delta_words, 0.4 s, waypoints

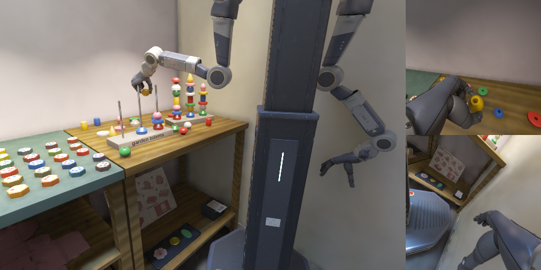R 580 466 799, 0 100 0, -62 0 78, 96, tips 15 -12 123, 21 106 124, 4 106 125, -13 107 122, -28 104 102. L -299 145 1115, 10 85 51, 98 0 -19, 22, tips 15 -20 124, 15 -71 125, 7 -45 63, -10 -42 56, -22 -42 51. Base. Camera 1172, 0 32 95, 100 -1 0

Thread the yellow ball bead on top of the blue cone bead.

R right 0 L right 13 up 46 near 88 ccw 6 close 15t501483497i502516496m500500500r500500500l501500500 B500500500
